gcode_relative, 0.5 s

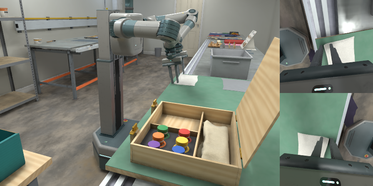R 448 -127 20, 21 0 -98, -98 0 -21, 26. L 448 133 21, 21 0 -98, 98 0 21, 26. Base. Camera 688 -1529 447, -32 88 -35, 94 34 1

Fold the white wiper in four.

T1 G91 G1 X-16.4 Y0.6 Z5.2 A-0.1 B5.1 C-0.1 S34.4
T2 G91 G1 X-16.9 Y0.3 Z5.6 A0.1 B4.9 C0.0 S34.4
